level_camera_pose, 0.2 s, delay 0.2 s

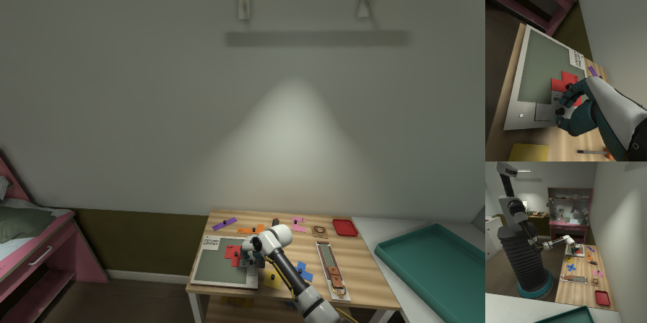R 34 736 500, 4 100 5, -86 2 52, 24, tips 15 26 124, 24 64 125, 6 66 125, -10 41 61, -22 41 55. Base. Head -31 29. Camera 777, 0 48 88, 100 0 0
R508684375504600505414502552024t500500500i500500500m500500500r500500500l500500500 B500500500 E500500

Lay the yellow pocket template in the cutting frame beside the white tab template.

R524679365502600500449501586027t500499500i500504500m500502500r500499505l500500502
